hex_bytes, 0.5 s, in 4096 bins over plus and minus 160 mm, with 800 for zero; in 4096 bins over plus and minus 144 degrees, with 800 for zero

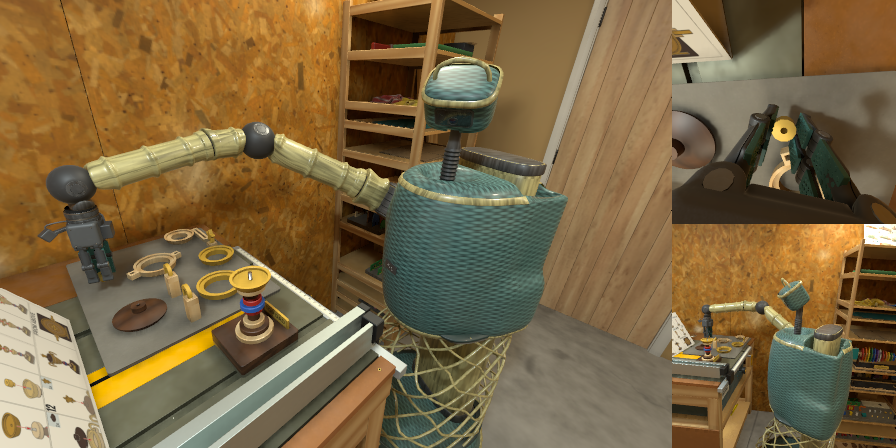R -585 455 657, 0 100 0, -43 0 90, 26. Base. Camera 1401, 2 41 91, 100 -4 0

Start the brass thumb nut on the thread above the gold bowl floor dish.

49147E5327FF80073BFD8800800800
